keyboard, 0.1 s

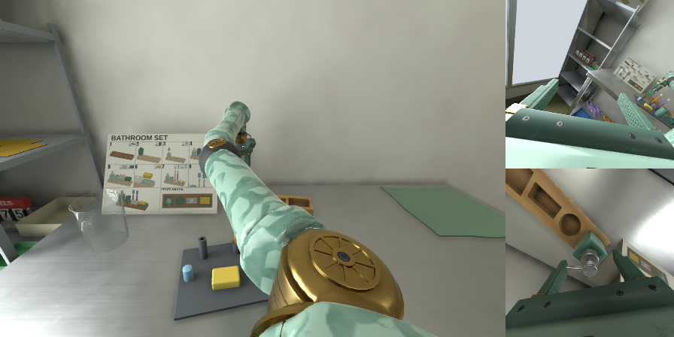R -53 309 697, 1 100 -1, -67 0 -75, 82. L -363 252 -388, -54 12 83, 79 -26 55, 110. Base. Head -75 23. Camera 446, 0 38 92, 100 0 0

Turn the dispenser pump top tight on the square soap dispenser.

R> q10
